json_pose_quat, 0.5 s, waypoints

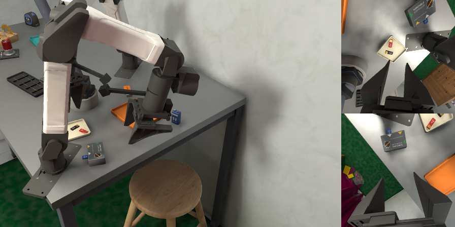R 241 -191 80, -25 -11 -96, -49 87 2, 75. L 52 -148 97, -13 -25 -96, -23 -93 27, 40. Camera 512 -836 660, -19 78 -60, 97 25 2
{"right": {"position": [0.241, -0.191, 0.080], "rotation": [0.134, 0.253, -0.958, 0.023], "gripper": 0.075}, "left": {"position": [0.052, -0.148, 0.097], "rotation": [0.133, 0.982, -0.122, -0.052], "gripper": 0.040}}

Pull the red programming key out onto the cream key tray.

{"right": {"position": [0.247, -0.189, 0.086], "rotation": [0.124, 0.250, -0.960, 0.019]}}
